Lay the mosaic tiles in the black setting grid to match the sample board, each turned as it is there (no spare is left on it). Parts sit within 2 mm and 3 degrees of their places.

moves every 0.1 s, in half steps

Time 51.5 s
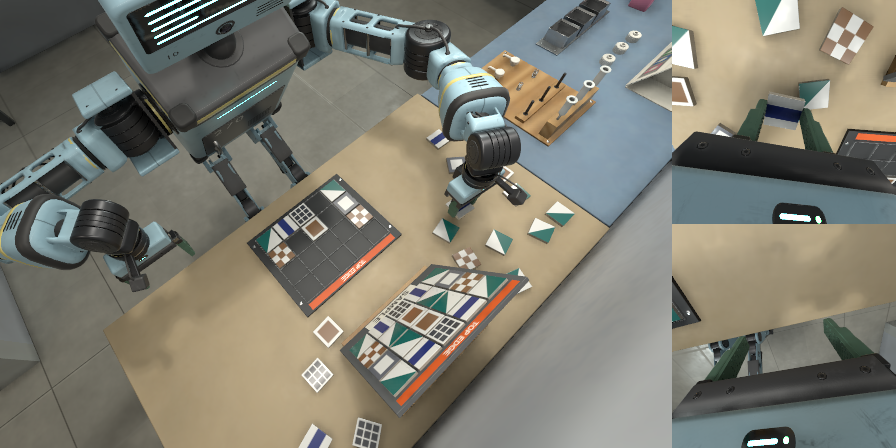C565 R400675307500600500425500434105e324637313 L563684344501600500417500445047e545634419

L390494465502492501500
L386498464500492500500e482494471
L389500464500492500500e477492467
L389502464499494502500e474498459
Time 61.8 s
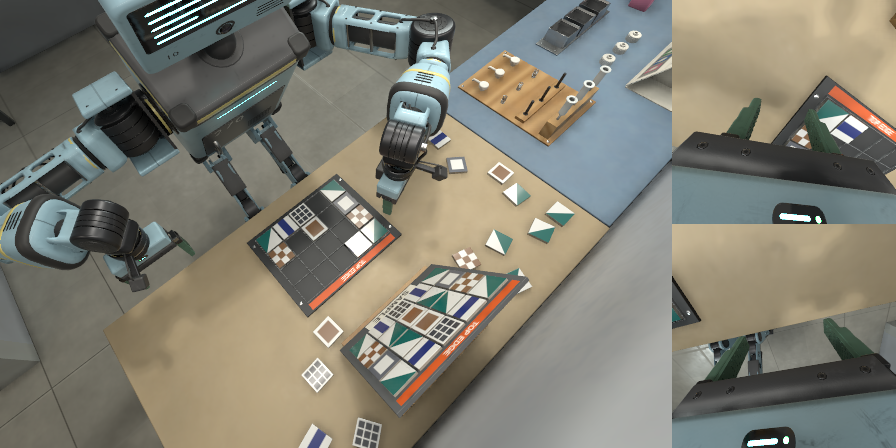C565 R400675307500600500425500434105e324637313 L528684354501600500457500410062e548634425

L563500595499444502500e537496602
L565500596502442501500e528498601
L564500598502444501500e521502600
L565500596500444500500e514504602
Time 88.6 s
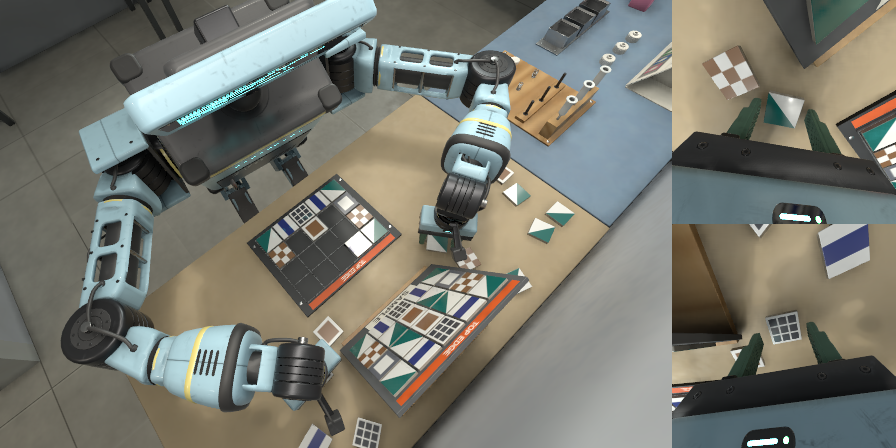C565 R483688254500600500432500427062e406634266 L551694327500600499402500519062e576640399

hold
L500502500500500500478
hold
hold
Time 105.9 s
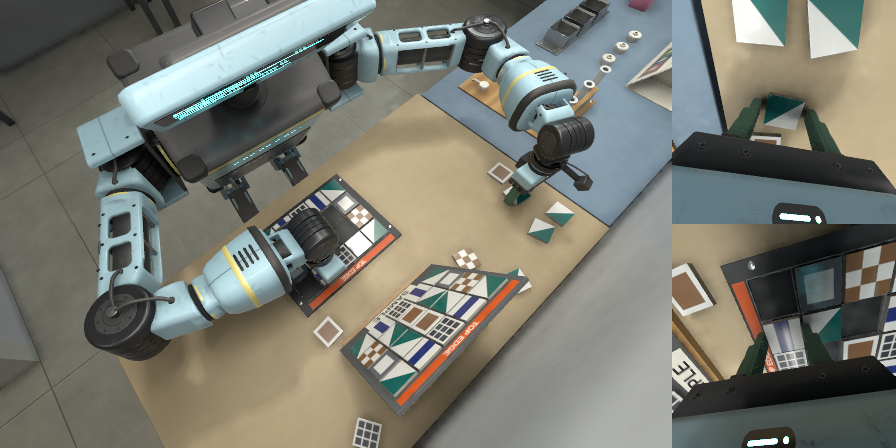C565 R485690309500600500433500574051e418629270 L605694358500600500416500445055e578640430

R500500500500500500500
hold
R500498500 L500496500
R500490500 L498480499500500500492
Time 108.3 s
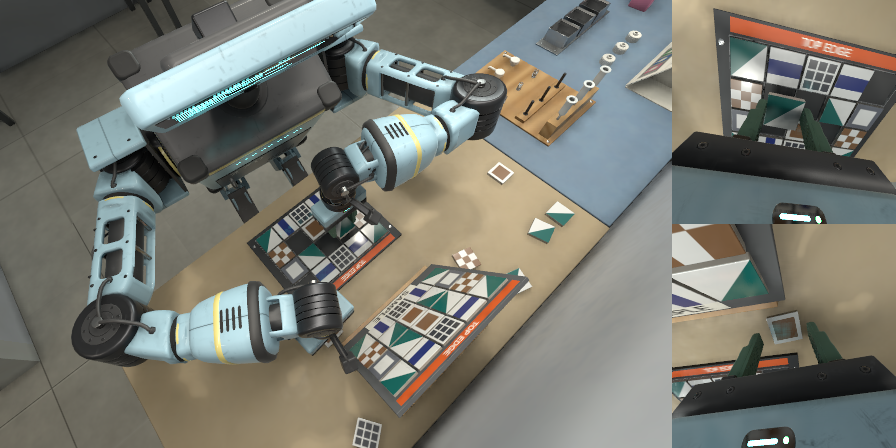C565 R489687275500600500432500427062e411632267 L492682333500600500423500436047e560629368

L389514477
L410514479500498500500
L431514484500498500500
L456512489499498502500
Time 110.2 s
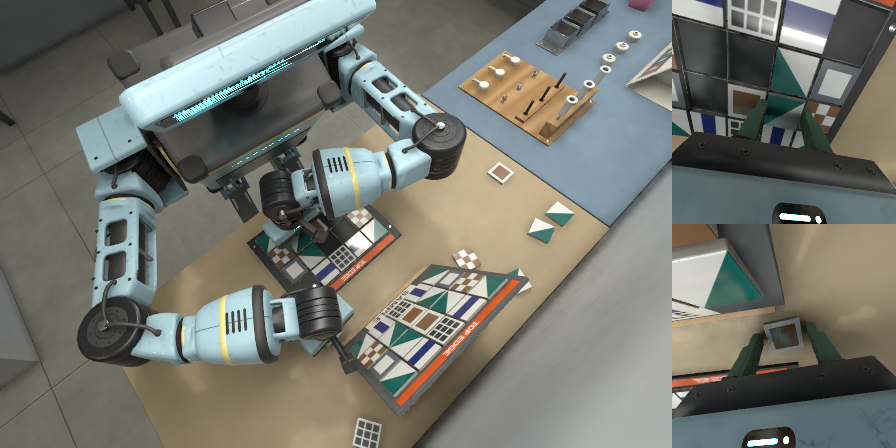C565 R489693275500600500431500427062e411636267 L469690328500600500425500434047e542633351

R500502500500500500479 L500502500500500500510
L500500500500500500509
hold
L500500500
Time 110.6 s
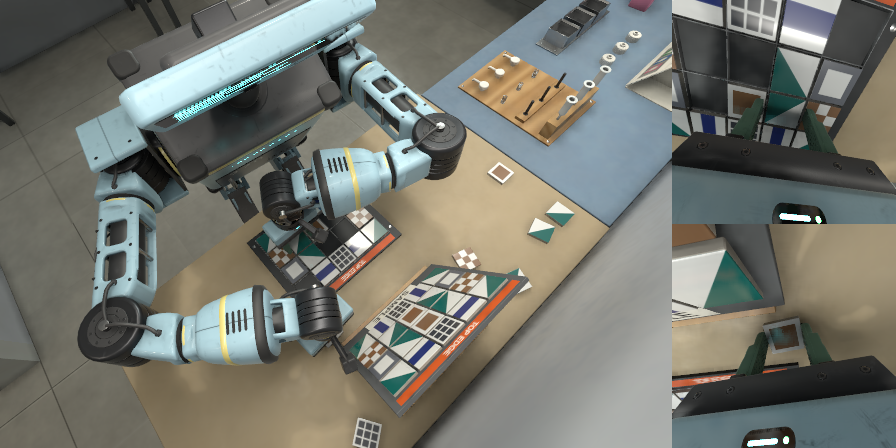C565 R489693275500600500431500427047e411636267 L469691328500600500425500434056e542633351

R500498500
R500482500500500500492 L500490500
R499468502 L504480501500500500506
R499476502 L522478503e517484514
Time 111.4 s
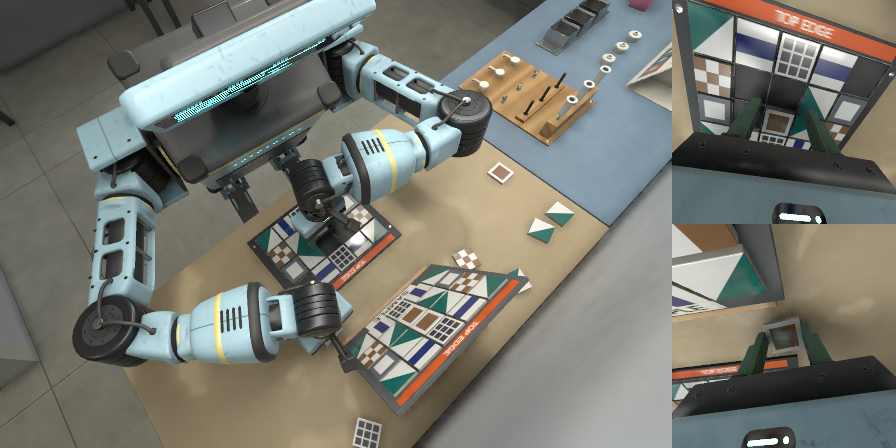C565 R488688276500600500431500427047e411634267 L487685330500600500427500431062e554630362

R500472522 L620496510500492500500
R500472534500502500500 L622498510501492498500
R501478547 L622500510501492498500e554504591
R500488556500502500500 L621500508500492500500e547502594
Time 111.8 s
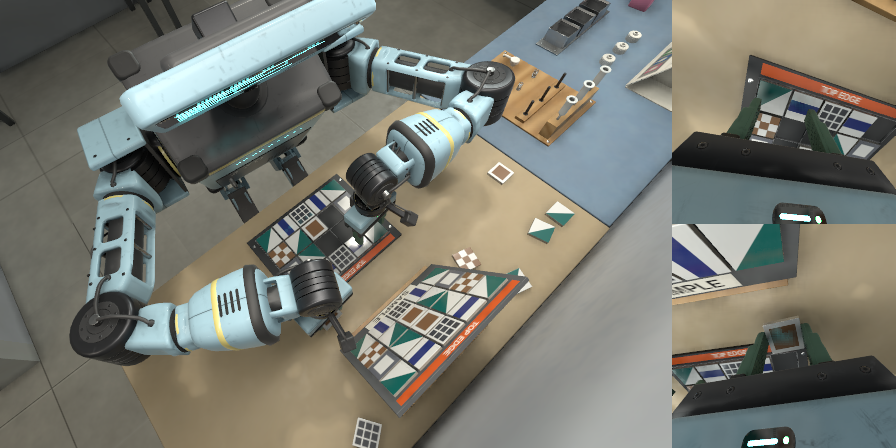C565 R488683284500600500431500428047e412631268 L514685332500600500432500427062e569632382

R499494560500504500500 L622498507500492500500
R499498560502504501500 L625500506501492498500
R499500558502504501500e514492505 L622500507501492498500
R498500559e515490506 L623500505500492500500
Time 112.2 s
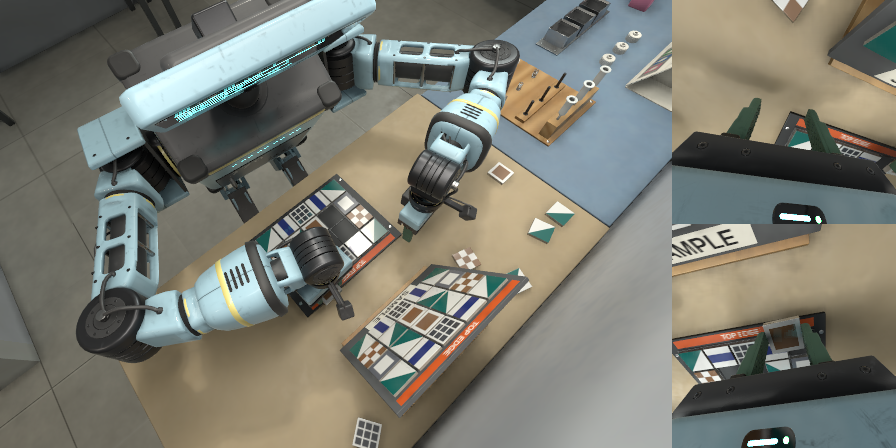C565 R488683297500600500428500430047e415629269 L541685333500600500436500423062e576634400

R499500560500502500500 L623500505500492500500
R499500560500504500500 L621500504501492498500
R499500560 L623500502501492498500
R501500559500502500500 L623498502500492500500e503498524
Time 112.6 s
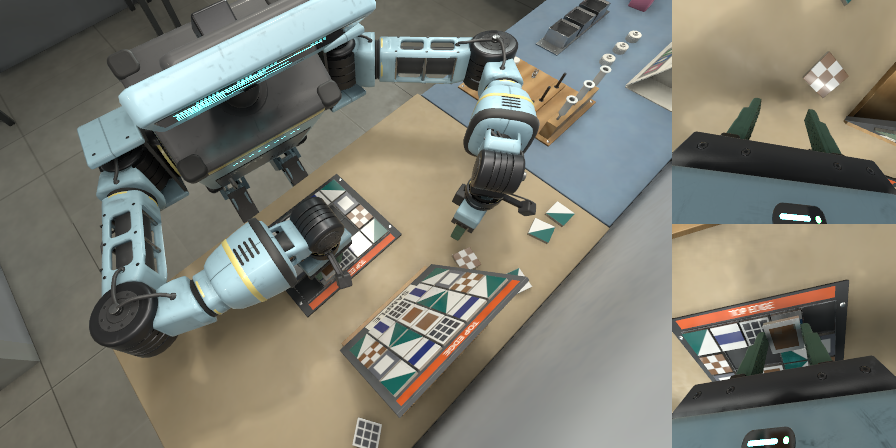C565 R488683309500600499427500431047e420628271 L565685334499600500440500420062e578635409

R499502560500504500500 L623500502498492499500e502494508
R499506558 L622500500499494497500
R499510550502502501500 L620502498499494497500
R500512542502502501500 L614506497500492500500
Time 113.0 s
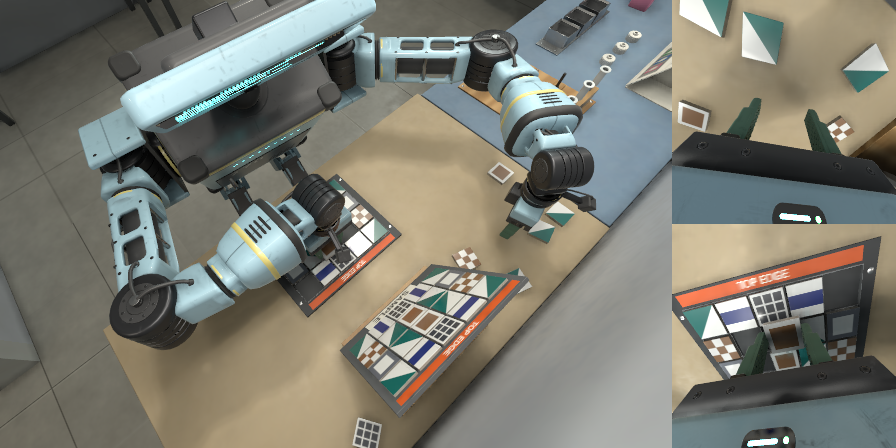C565 R488684323499600500426499433047e427628273 L595685334499600500445500416062e578635409

R499512533 L605510495500492500500
R501510520e509500504 L586512496499494497500
R500508510501500498500e503498502 L564512496
L539510496499498497500
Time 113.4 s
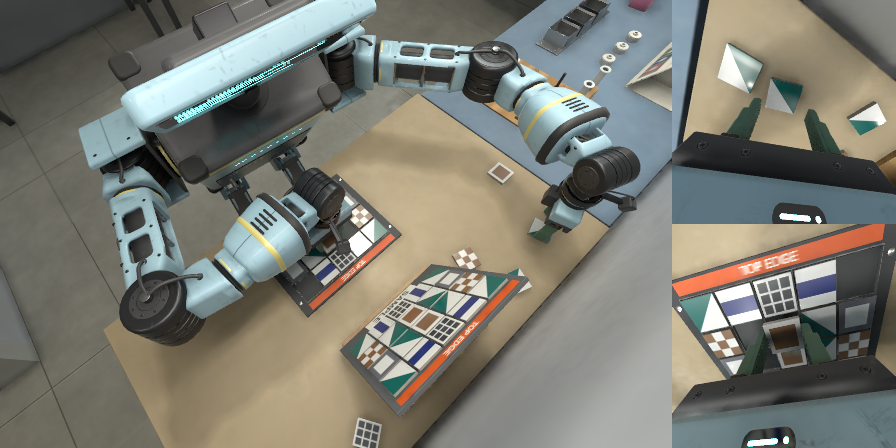C565 R488686327500600500425500433047e430629275 L613688334499600500448500414062e577636402

L521508495
R500500500
L501500498
hold
hold
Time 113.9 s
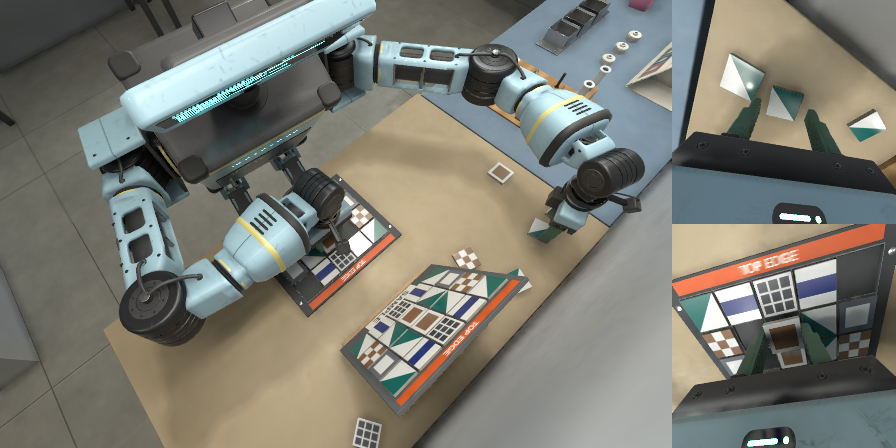C565 R488686327500600500425500433047e430629275 L614689333500600500449500414062e576636400

hold
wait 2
R497506501 L501508498500504500500
R497510501 L501516498500506500500
R500514500 L499522497500506500500
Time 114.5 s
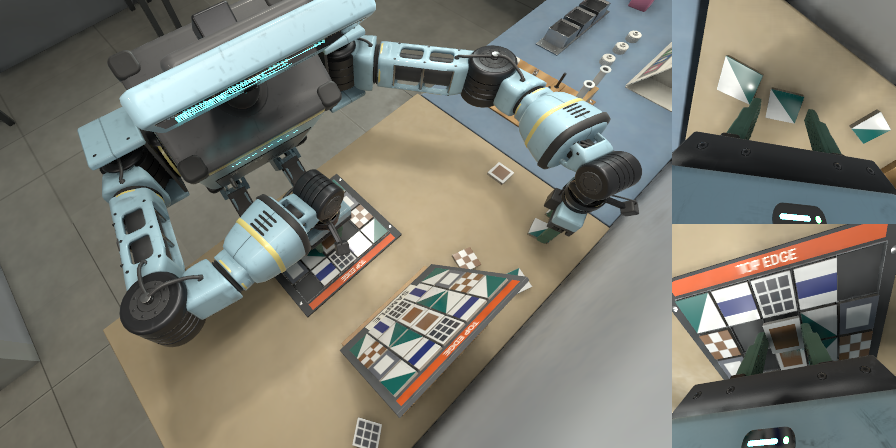C565 R487688327500600500425500433047e430629275 L614691333500600500446500416062e576637400

R500516500 L499522497500504500500
R500514500 L501518498
R500508500 L501512498
R500504500 L500506500
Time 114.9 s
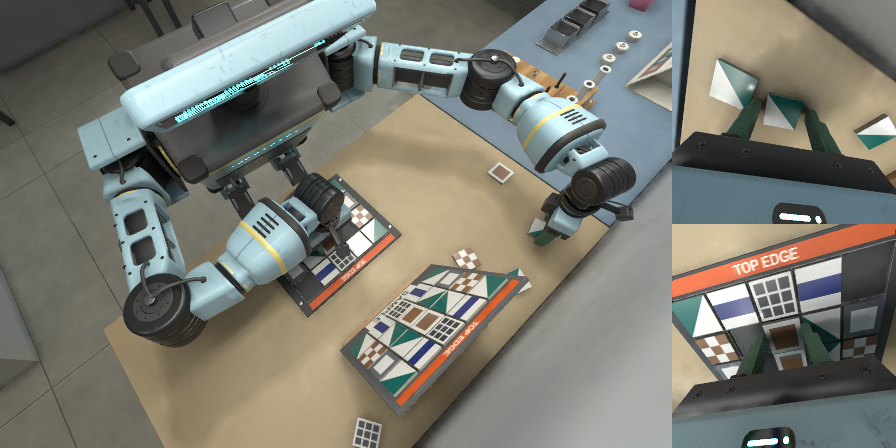C565 R488690327500600500425500433047e430631275 L614694333500600500445500416062e576639399

R500502500500498500510 L500504500500500500479
R500502500500498500509
L500500500
hold
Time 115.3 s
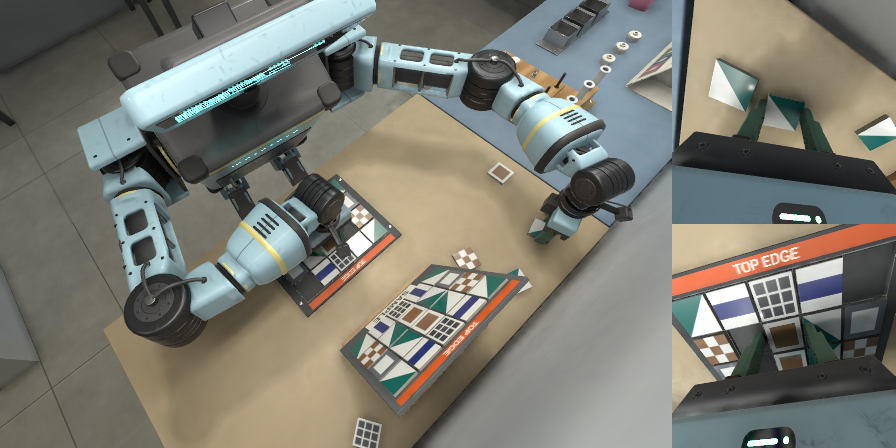C565 R488690327500600500426500433056e430631275 L614695333500600500445500416047e576639399

R500496500 L500496500
R498474499 L499480502500500500492
R494452498500502500540 L494462501e501478503
R478448490500502500540 L477456501500502500500e501472516
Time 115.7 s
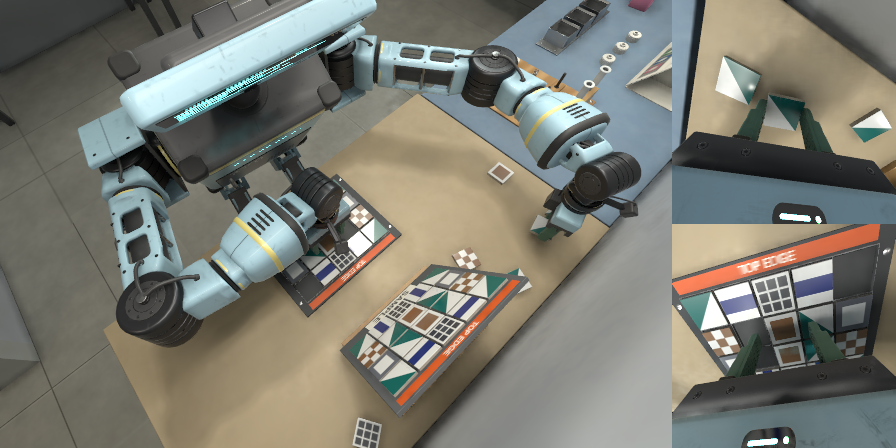C565 R487683326500600500425500433073e429628274 L613689333500600500445500417047e576637400

R460454477500502500539 L454462502e504480529
R435462460500502500500 L428472506500504500500
R411470446499504502500 L404476504500506500500
R397482438e376496468 L388486503502506501500
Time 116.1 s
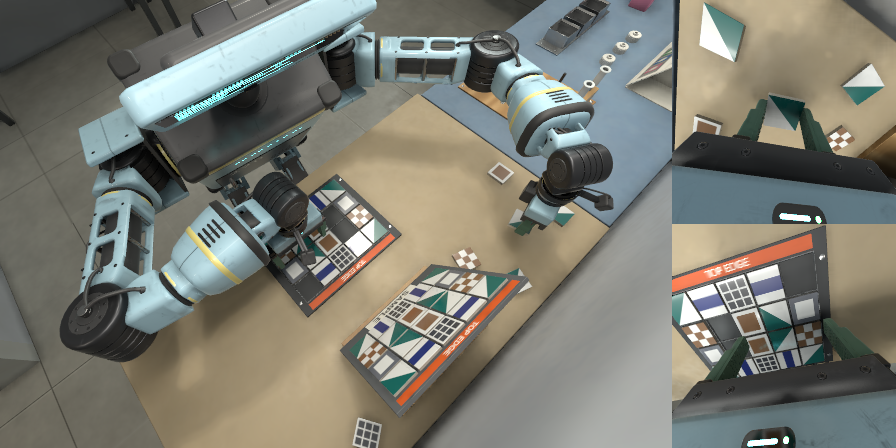C565 R471676316500600500424500435105e413624269 L596683334501600500442500419047e578634408

R392492435500504500500e363506476 L381492500501506503500
R390498434500506500500e355514487 L379498496501506503500
R389500432502506501500e350516503 L376500492499506502500
R389502432501506503500e348522516 L375500487500506500500e496494481
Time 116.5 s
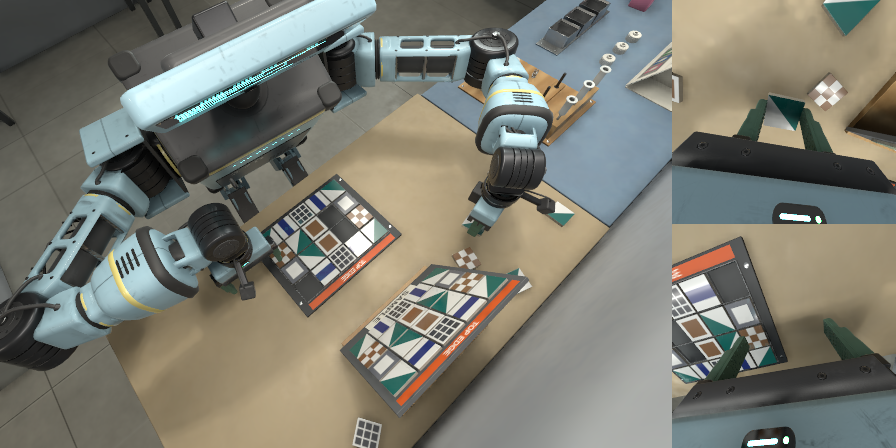C565 R447675302501600500421501438105e381627266 L569683333501600499438500421047e578634410

R389500432e353520532 L376500482502506501500
R391500432499504502500e356520546 L378500479501506503500
R390502434500506500500 L379502477501508503500
R394502436500506500500 L380500470500508500500
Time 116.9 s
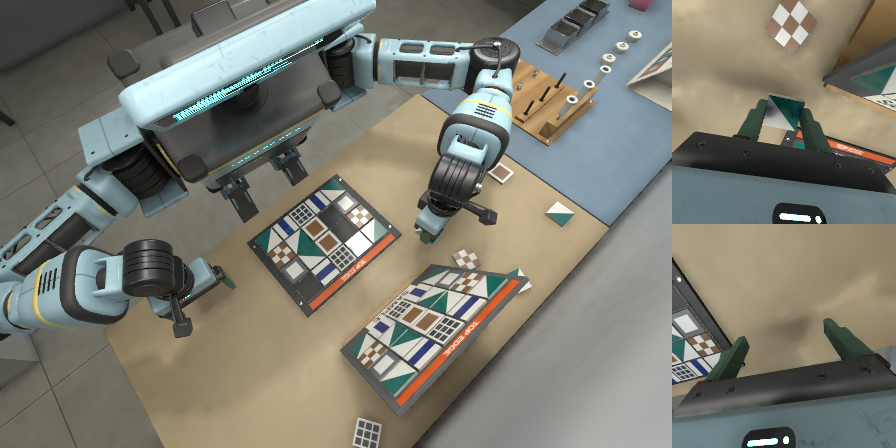C565 R422675287501600500419501441105e349632276 L543683329500600500434500425047e576632400

R403502440501504503500 L381502468500506500500
R420500450499504502500 L383500465499506502500e466492413
R440500463 L385500462499506502500e458490410
R463500477499502502500 L386500457500506500500e450494407
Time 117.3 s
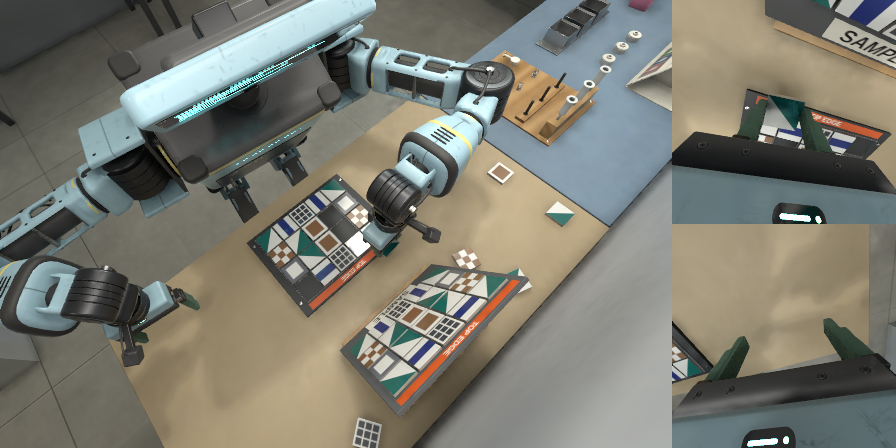C565 R407675277501600500418500443105e332636289 L517683321500600500431500428047e569631381

R480500486 L387500453500506500500e442492408
L389502450499506502500e432496409
R498500499e500500500 L390504448499508502500e426498414
L397506448500508500500e419502420
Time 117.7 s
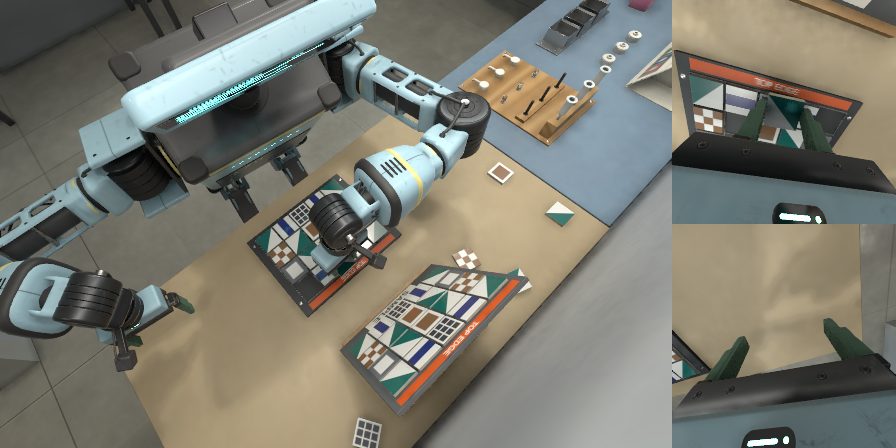C565 R405675276500600500418500443105e331637291 L492683309500600500427500431047e554630361

L407508448499506502500e424498435
L425516458499504502500e435506450
L444512466
L466512479500502500500
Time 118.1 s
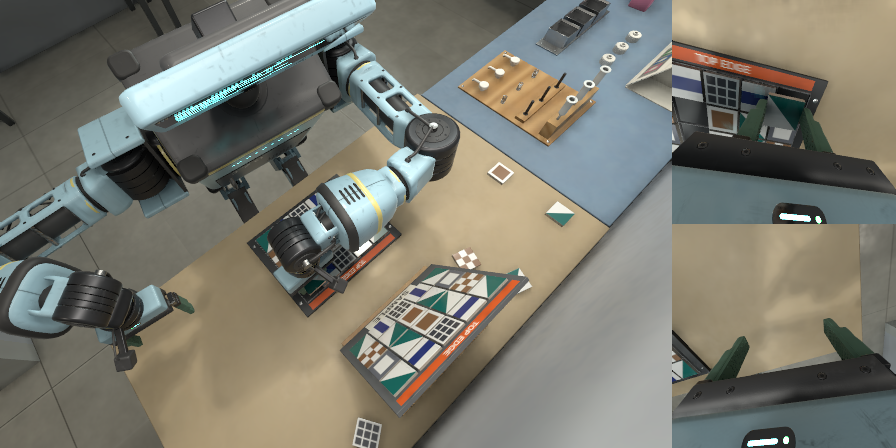C565 R405675276500600500418500443105e330636291 L478686302500600500426500433047e539631349

L485508487
L495504494
hold
hold
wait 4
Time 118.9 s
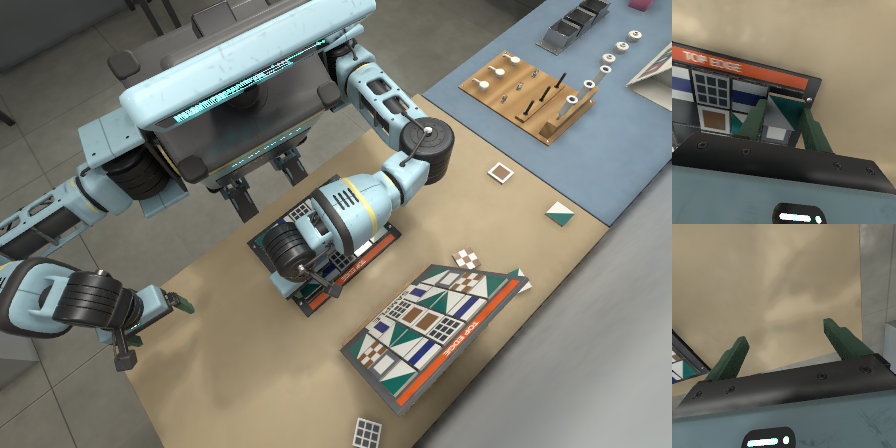C565 R405675276500600500418500443105e330636291 L476687300500600500425500434047e536632347

L500506500
L500512500
L500516500500502500500
L500516500
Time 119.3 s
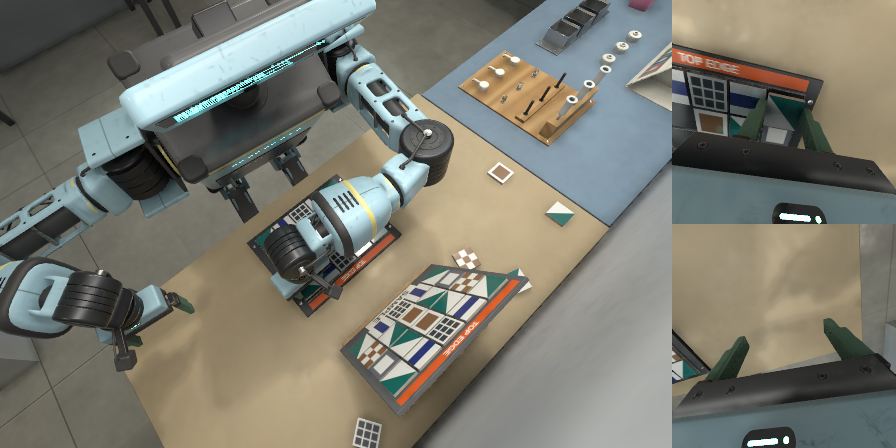C565 R405675276500600500418500443105e330636291 L476689300500600500425500434047e536633347

L499514502
L500508500
L500504500
L500502500500500500510
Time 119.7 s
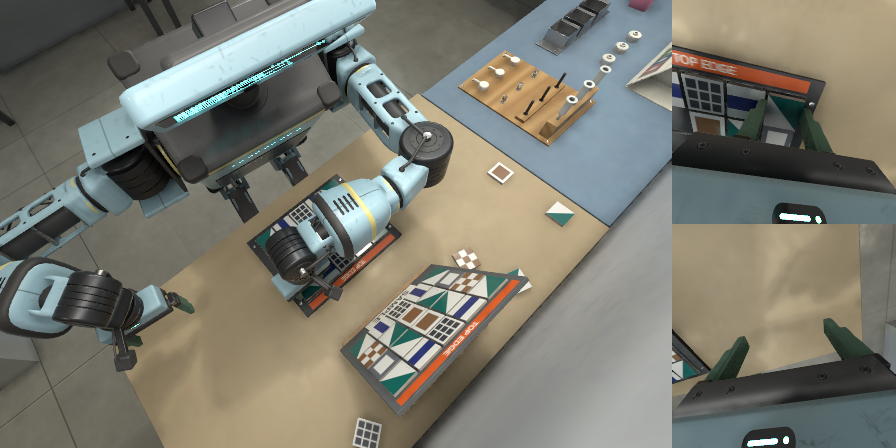C565 R405675276500600500418500443105e330636291 L476691300500600500425500434047e536634347

L500500500500500500509
hold
hold
L502498501
L502490501
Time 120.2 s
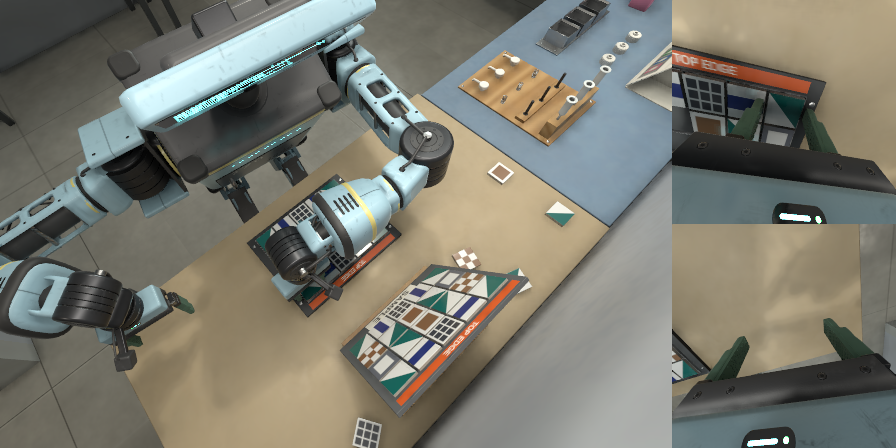C565 R405675276500600500418500443105e330636291 L476691300500600500425500434056e536634347

L505480503500500500506
L518478513
L538480526500502500500
L564484542500506500500e563486546
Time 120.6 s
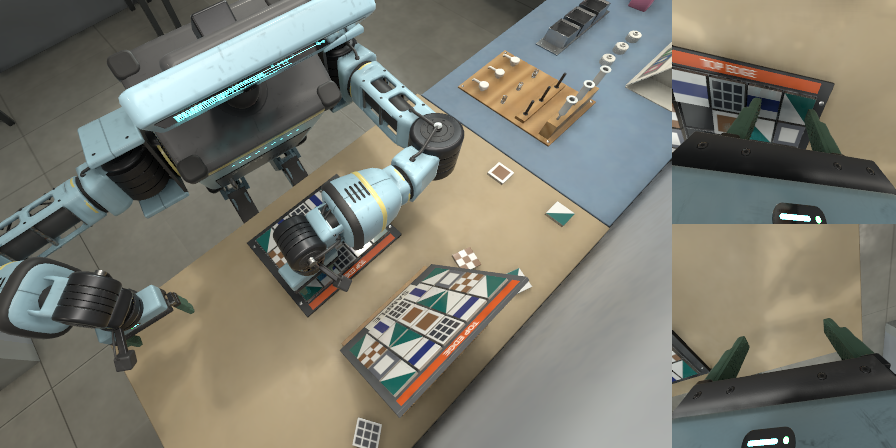C565 R405675276500600500418500443105e330636291 L480687303500600500424500435062e541632350

L584486554500508500500
L600492560500508500500
L608500562502508501500
L611500560502508501500
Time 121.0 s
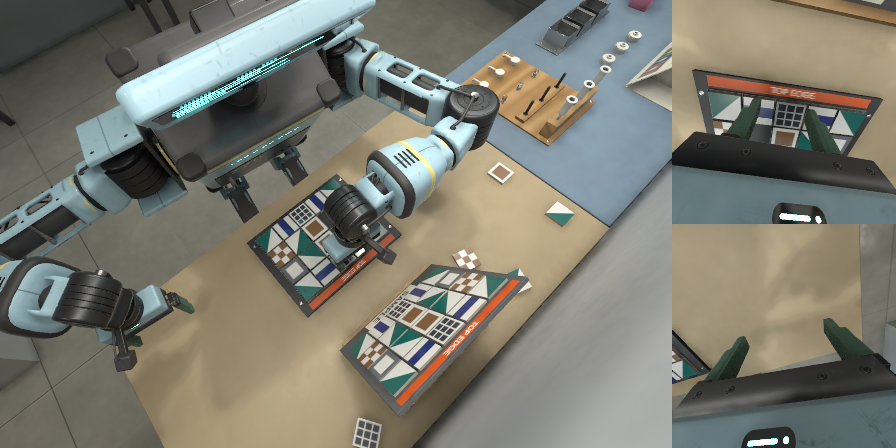C565 R405675276500600500418500443105e330635291 L504685317499600500420499440062e559632367

L614500557501508498500e568500598
R500500500 L617500549501508498500e556498598
L618498543501508498500e548504599
L621498536501508498500e537506591
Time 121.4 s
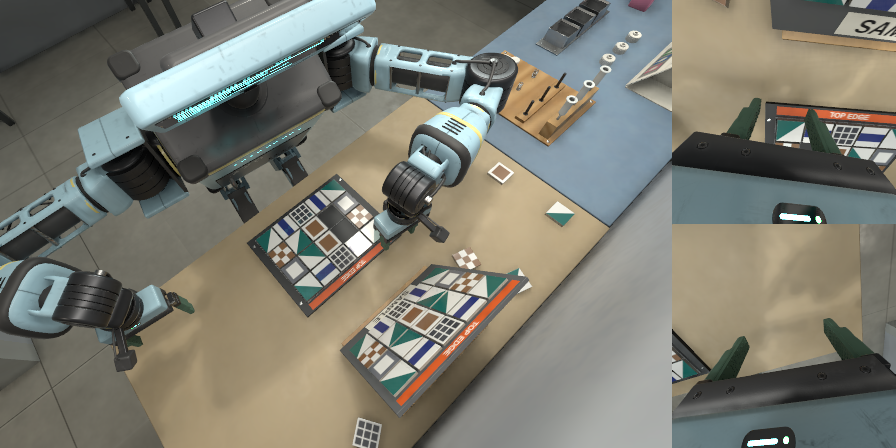C565 R405675276500600500418500443105e330636291 L530685328500600499416500445062e572633389

L623500527502508501500e526508579
L626500515502508501500e517506563
L624500503501508498500
L624500486501508498500
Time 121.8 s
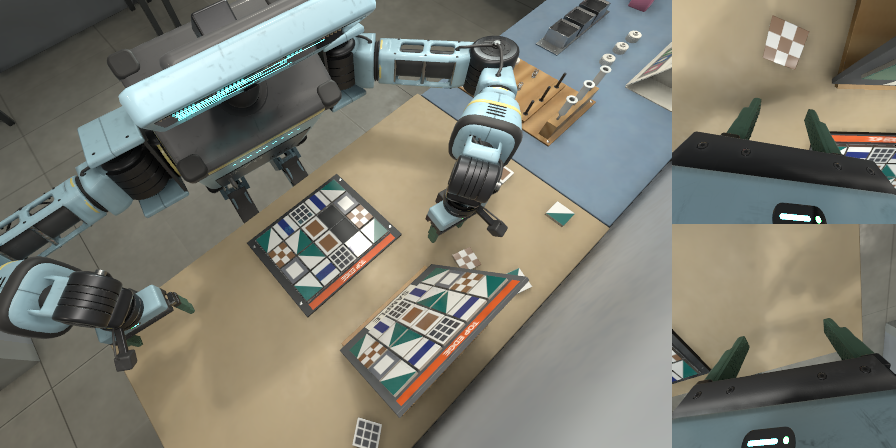C565 R405675276500600500418500443105e330636291 L554685330499600500413499450062e577634403

L619500468501508498500
L611500448499508497500
L603502433498508499500e485496438
L583506426500508500500e476494422
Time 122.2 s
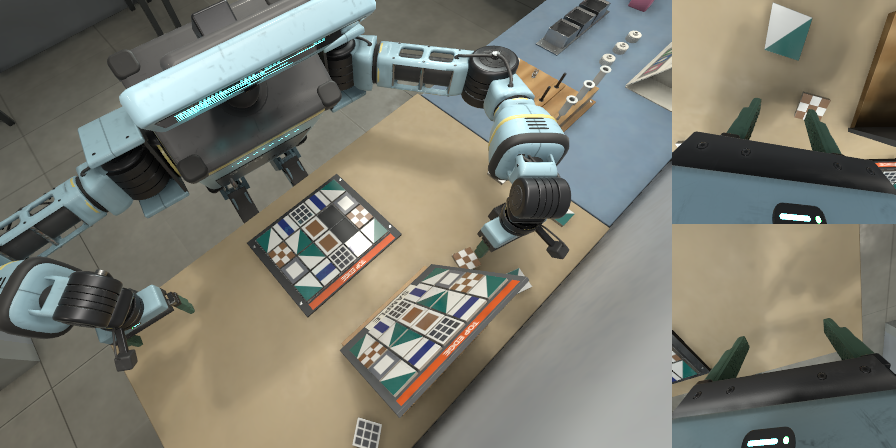C565 R405675276500600500418500443105e330636291 L581685318499600500410499456062e575635396

L565508424499506497500
L549510429499506497500
L536512437
L524512451498504499500
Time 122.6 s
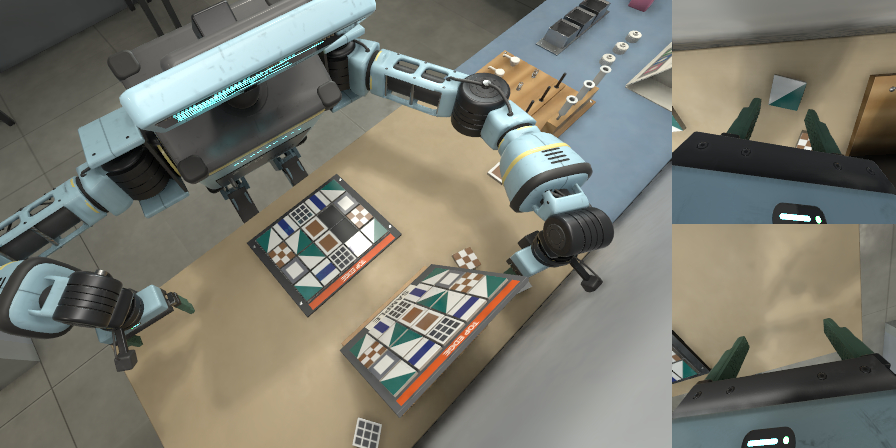C565 R405675276500600500418500443105e330636291 L591687305499600501409499459062e567635378

L512510469
L504506483
hold
hold
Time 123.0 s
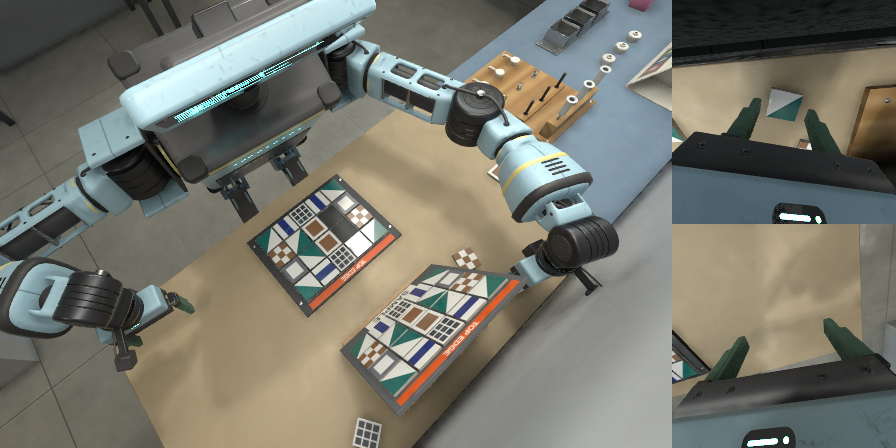C565 R405675276500600500418500443105e330636291 L593689301499600500408499460062e564636372

hold
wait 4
L498506499
L498514499
L500522500
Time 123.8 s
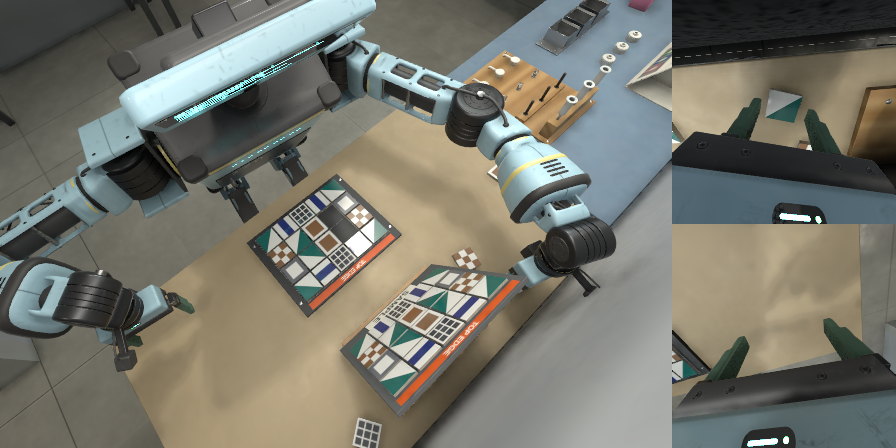C565 R405675276500600500418500443105e330636291 L593690301500600500408500460062e564637372

L500522500
L500518500
L500512500
L500508500
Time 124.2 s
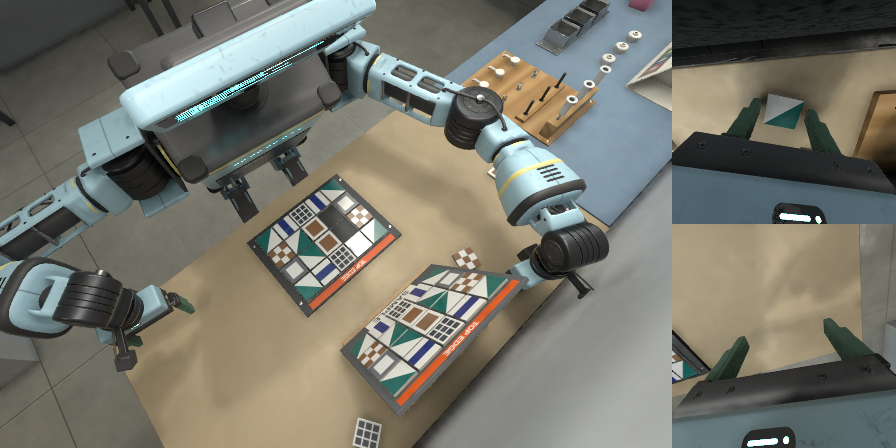C565 R405675276500600500418500443105e330636291 L593694301500600500408500460062e564639373

L500504500500500500479
hold
hold
hold
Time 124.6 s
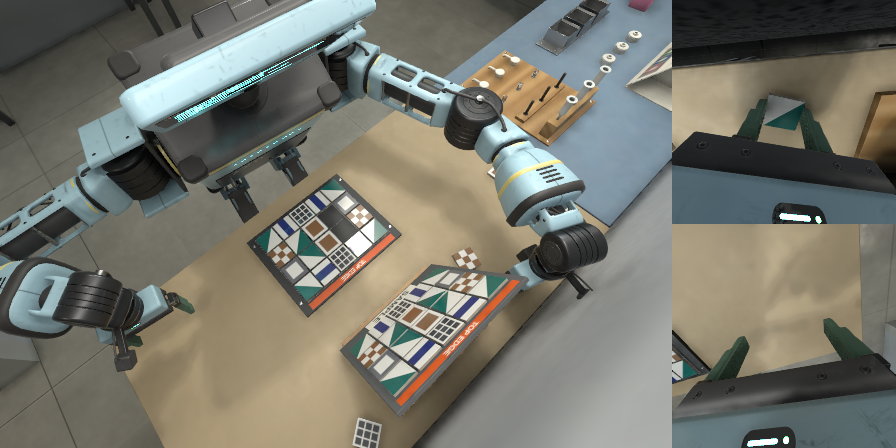C565 R405675276500600500418500443105e330636291 L593695301499600500408499460047e564639373

L500496500
L499480502500500500492
L497462505
L489458519501498498500
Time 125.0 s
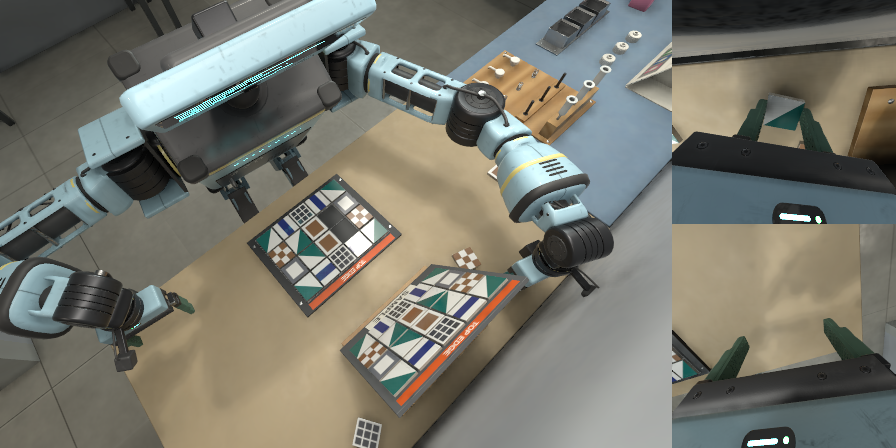C565 R405675276500600500418500443105e330636291 L592689302500600500408500460047e565637373

L477462537500496500500e531474553
L461470553500494500500
L443478565500494500500
L422488567502492501500
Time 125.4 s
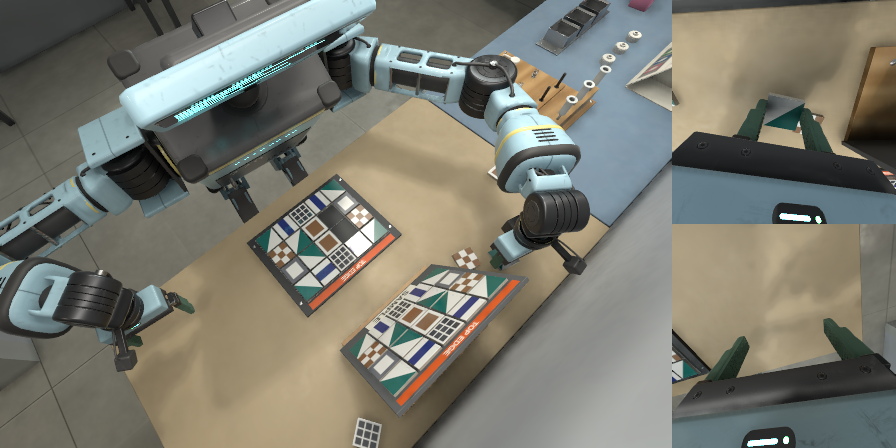C565 R405675276500600500418500443105e330636291 L582683314501600500410501456047e572633388

L404492565501490503500
L393498560501490503500e516496555
L386500552501490503500
L381500542501488503500
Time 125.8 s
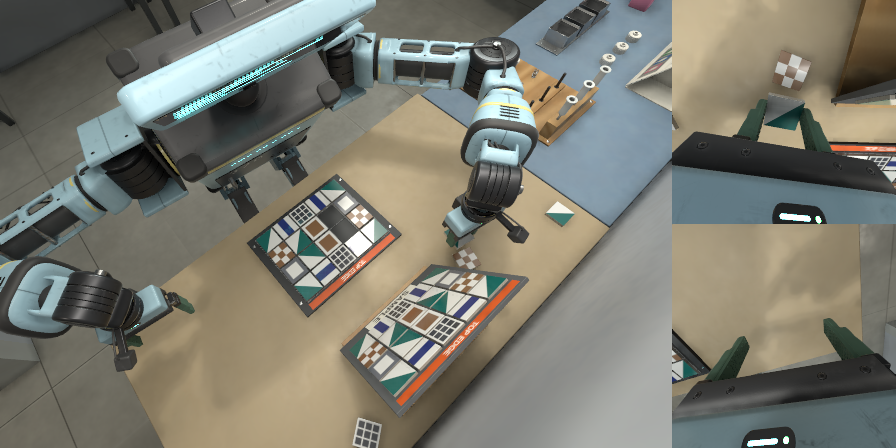C565 R405675276500600500418500443105e330636291 L558682326501600499414500449047e576633401

L378504535502488501500
L376502528502490501500e495492479
L375502523501490503500
L375502518501490503500
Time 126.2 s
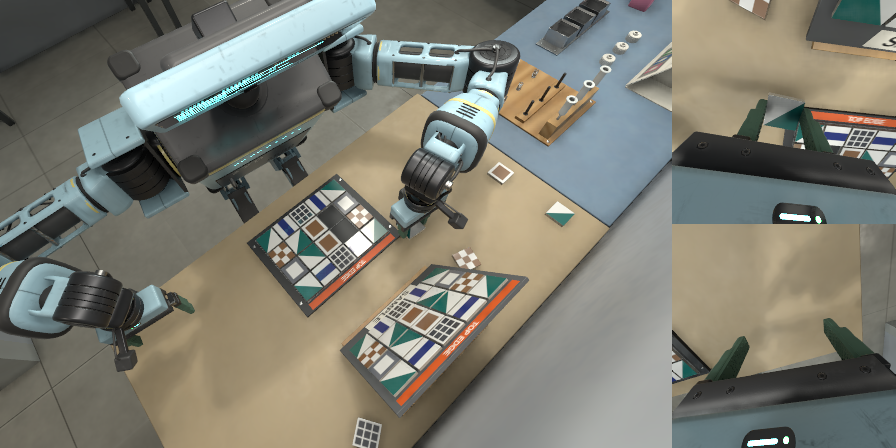C565 R405675276500600500418500443105e330636291 L532683333500600500419500442047e575632398

L373502514501490503500
L378506510500490500500
L383510507500490500500e466490423
L402514505501492503500e465492432
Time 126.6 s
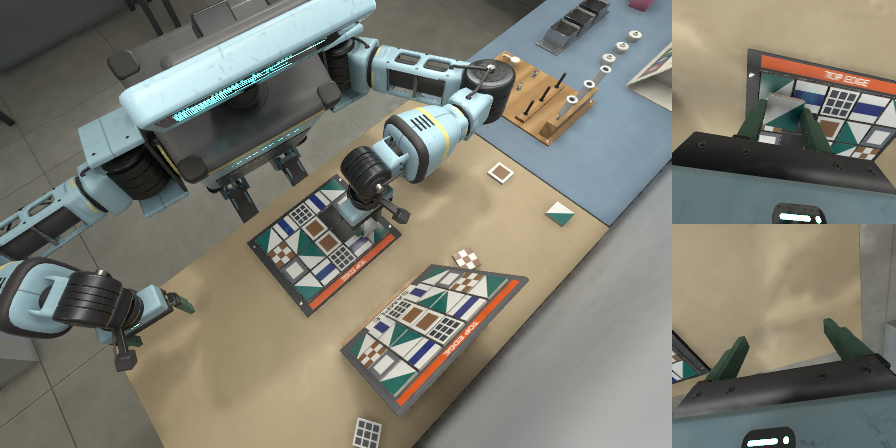C565 R405675276500600500418500443105e330636291 L509684335501600500423501437047e569631382

L424514504501494503500
L450512502500496500500
L473508501500498500500
L487506501
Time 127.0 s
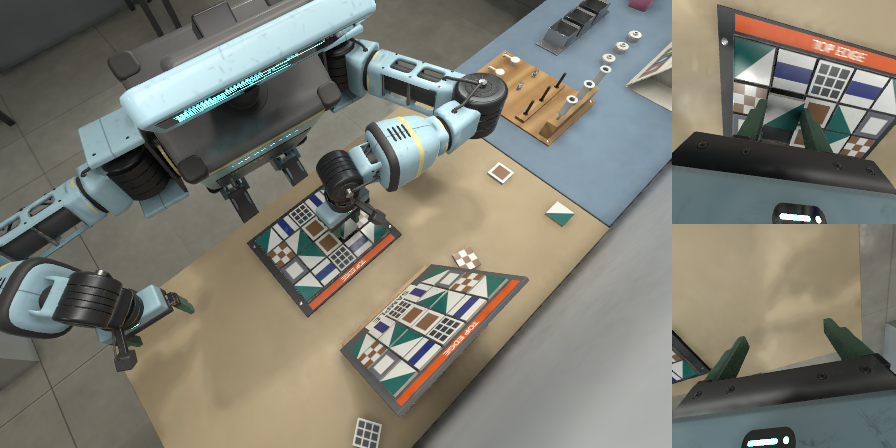C565 R405675276500600500418500443105e331636291 L497686335500600500425500434047e564631373

hold
hold
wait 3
L501504498
L501510498
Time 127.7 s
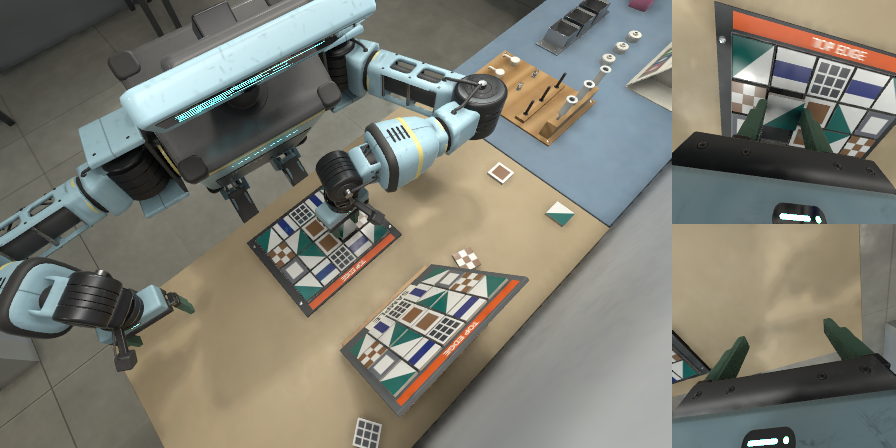C565 R405675276500600500418500443105e330636291 L496687335500600500425500434047e564631373

L500514500
L500516500
L500514500
L500510500
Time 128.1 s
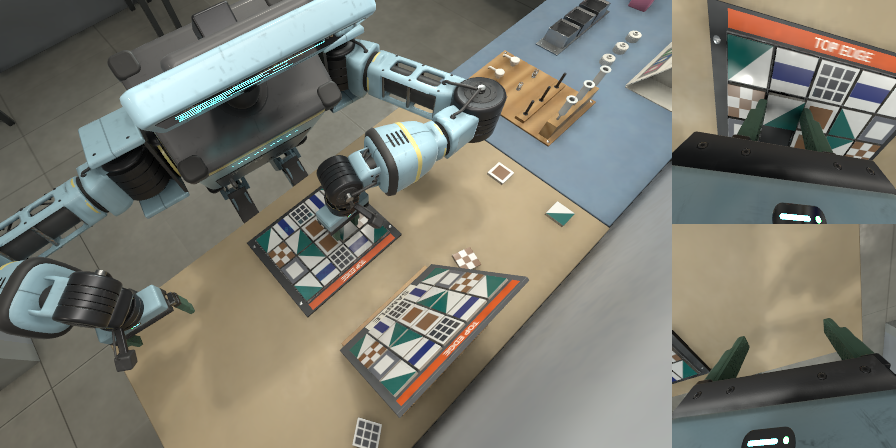C565 R405675276500600500418500443105e330636291 L497690335500600500425500434047e564633372

hold
L500502500500500500510
L500500500500500500509
hold
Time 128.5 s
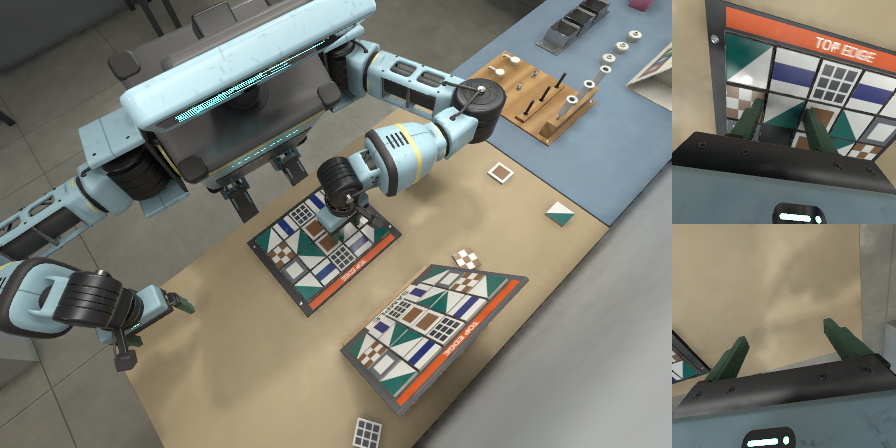C565 R405675276500600500418500443105e330636291 L496691335500600500425500434056e564634372

hold
L500498500
L502490501
L506480502500500500506
L523478502
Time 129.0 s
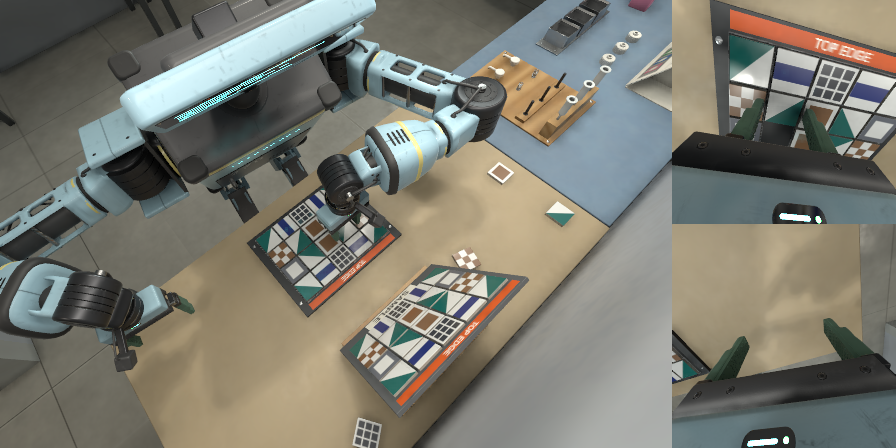C565 R405675276500600500418500443105e330636291 L497689335500600500425500434060e564632373

L545480502
L573484504
L598486507
L614492508e539500591
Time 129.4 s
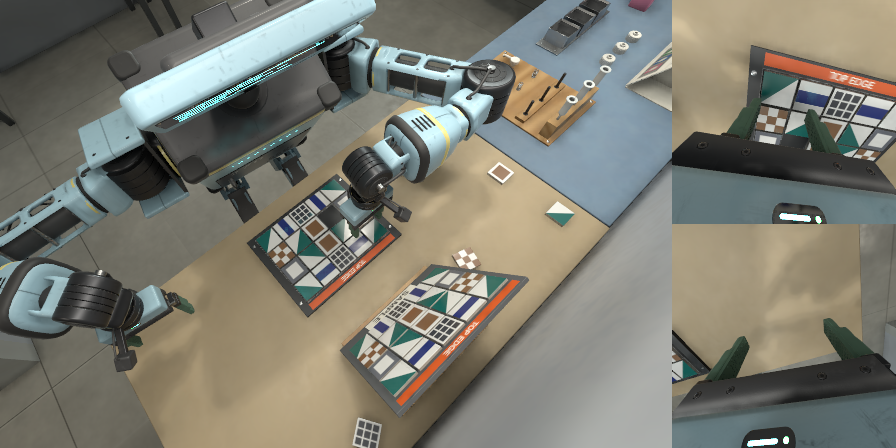C565 R405675276500600500418500443105e330636291 L512685336500600500425500434062e571632386

L618496509e534504592
L621498508e526504586
L622500510
L622500510
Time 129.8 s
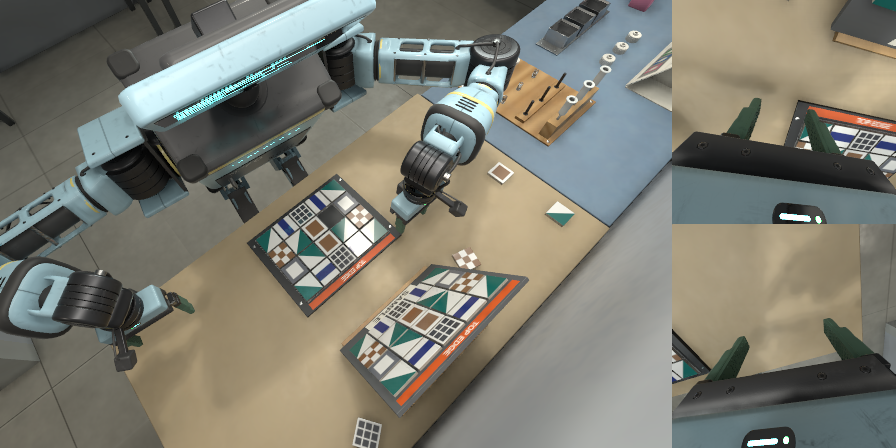C565 R405675276500600500418500443105e330636291 L538684338500600500425500434062e577633405

L624500508
L624500508
L621500508
L621500508e501498523
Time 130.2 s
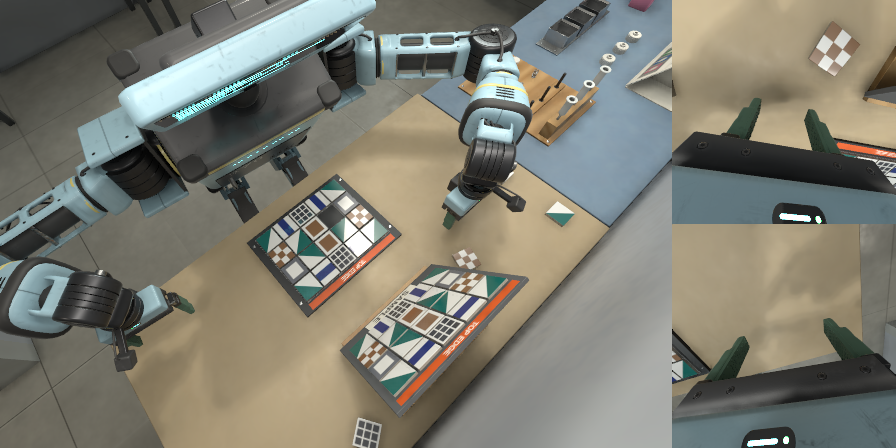C565 R405675276500600500418500443105e330636291 L566685340499600500425500434062e578635415

L621500508e500494517
L624498508
L622500507
L621502508
